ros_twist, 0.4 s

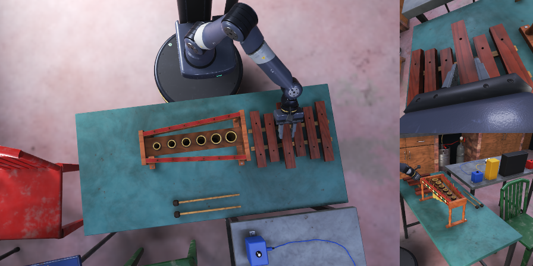R 534 316 74, 75 0 -66, 0 -100 0, 39. Base. Camera 614 -73 1306, -11 2 -99, 12 99 0

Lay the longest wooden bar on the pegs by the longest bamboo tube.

twist: {linear: {x: -0.005, y: -0.147, z: 0.183}, angular: {x: 0.00, y: 0.00, z: 0.00}}
gripper: {position: 0.030}
cmd_vel: {linear: {x: 0.000, y: 0.000}, angular: {z: 0.000}}
